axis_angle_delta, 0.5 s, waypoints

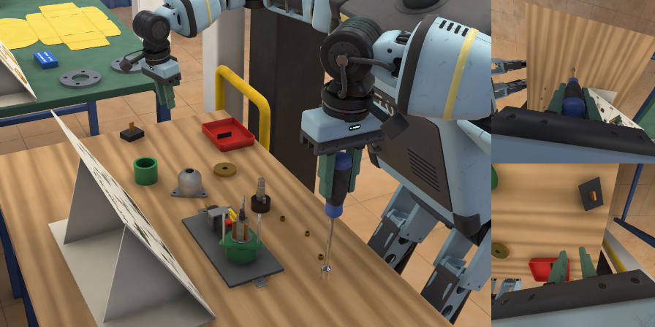R 396 -542 102, -15 0 -99, 23 -97 -4, 23. L 437 273 333, 1 0 -100, 100 -1 1, 29. Base. Camera 925 925 849, -39 -76 -51, -89 45 2

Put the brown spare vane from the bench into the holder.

right position: 7.8 -4.1 -1.9; rotation: 0.03 -0.78 0.62 10.8
left position: 0.0 0.0 0.1; gripper: 0.0
